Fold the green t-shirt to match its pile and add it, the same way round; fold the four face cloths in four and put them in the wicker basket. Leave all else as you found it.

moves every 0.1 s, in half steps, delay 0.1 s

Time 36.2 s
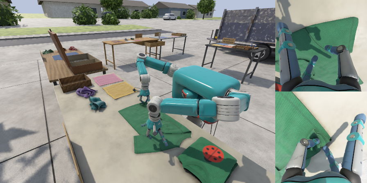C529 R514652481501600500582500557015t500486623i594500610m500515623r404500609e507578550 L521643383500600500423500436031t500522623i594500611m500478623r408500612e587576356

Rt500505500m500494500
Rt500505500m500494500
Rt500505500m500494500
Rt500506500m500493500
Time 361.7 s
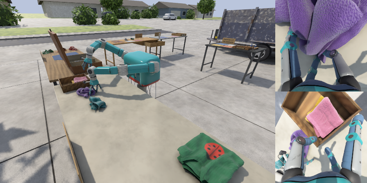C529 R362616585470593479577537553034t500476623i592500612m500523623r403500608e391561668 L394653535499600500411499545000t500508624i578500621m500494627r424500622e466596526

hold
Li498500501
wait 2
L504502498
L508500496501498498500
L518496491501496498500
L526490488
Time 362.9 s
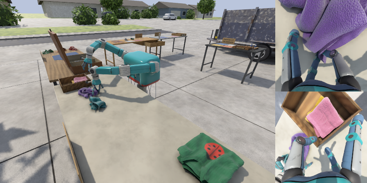C529 R362616585470593479577537553034t500476623i592500612m500523623r403500608e391561668 L403650531499600500408499539000t500508624i576500622m500494627r425500622e472592514

L556482495500486500500
L557482498501486498500
L557482501501486498500e538474461
L558484502500486500500
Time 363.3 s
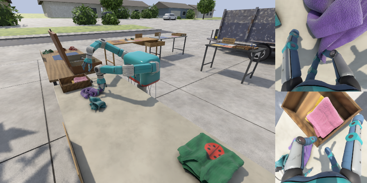C529 R362616585470593479577537553034t500476623i592500612m500523623r403500608e391561668 L414647530499600500405499530000t500508624i576500622m500494627r425500622e480588503

L560486503500486500500
L558486502501486498500
L556486502501486498500
L556486505500486500500
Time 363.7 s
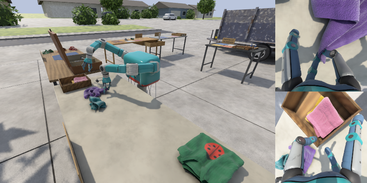C529 R362616585470593479577537553034t500476623i592500612m500523623r403500608e391561668 L427644530499600500402499519000t500508624i576500622m500494627r425500622e489583495

L557488506500486500500
L557488506500486500500
L552490507500486500500
L549492507501488498500
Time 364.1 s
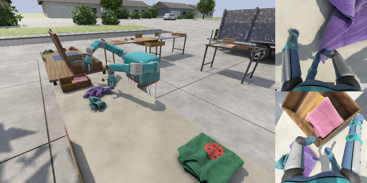C529 R362616585470593479577537553034t500476623i592500612m500523623r403500608e391561668 L439642531499600500400499509000t500508624i576500622m500494627r425500622e497580490

L540494508501490498500
L532494506500492500500
L522494505
L513496503500498500500
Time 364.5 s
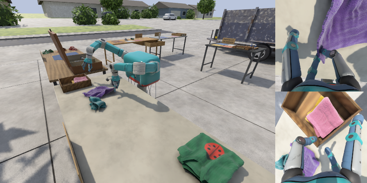C529 R362616585470593479577537553034t500476623i592500612m500523623r403500608e391561668 L447642533499600500400499502000t500507624i576500622m500494627r425500622e503578487

L507498501
hold
L502498501
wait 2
R506498500
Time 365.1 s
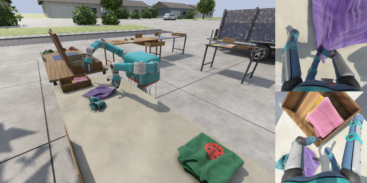C529 R362616585470593479577537553034t500476623i592500612m500523623r403500608e391561668 L448642533499600500400499501000t500507624i576500622m500494627r425500622e504578486

R513498497500500497500
R525502495501500493500e503492490
R536506491503500487500
R546512489504498483500
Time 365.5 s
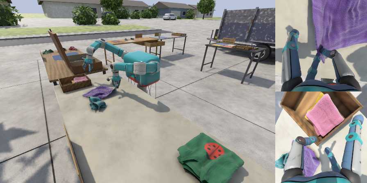C529 R364617585472594479578535553034t500476623i592500612m500523623r403500608e392561667 L448642533499600500400499501000t500507624i576500622m500494627r425500622e504578486

R550516487505498481500
R553520487504498480500
R551522486504498480500
R550526487503498481500
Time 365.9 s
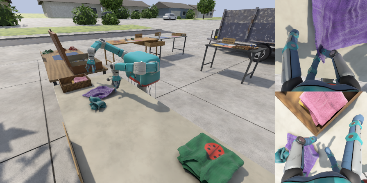C529 R375621582486597482581522554034t500476623i592500612m500523623r403500608e391561663 L448642533499600500400499501000t500507624i576500622m500494627r425500622e504578486

R546528489500498482500
R545532490498498480500
R542534491497498482500
R538534492496498483500
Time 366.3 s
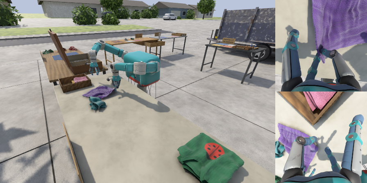C529 R385628579500598482582510556034t500476623i592500612m500523623r403500608e390565660 L448642533499600500400499501000t500507624i576500622m500494627r425500622e504578486

R532534493497500485500
R525526495497500487500
R515516497
R508506499500500497500
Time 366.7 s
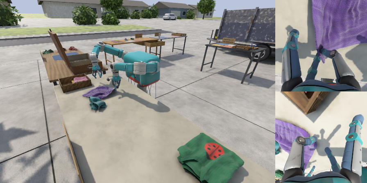C529 R393635577512597480583501556034t500476623i592500612m500523623r403500608e388570659 L448642533499600500400499501000t500507624i576500622m500494627r425500622e504578486

hold
hold
L500492500
L499484502500498500500
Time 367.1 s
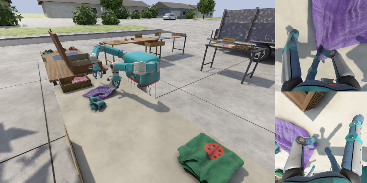C529 R393637577513597480583500556034t500476623i592500612m500523623r403500608e388570659 L448642533499600500400499501000t500507624i576500622m500494627r425500622e504578486

L497472503
L496462502498498499500
L493448502498496499500
L492436504500494500500
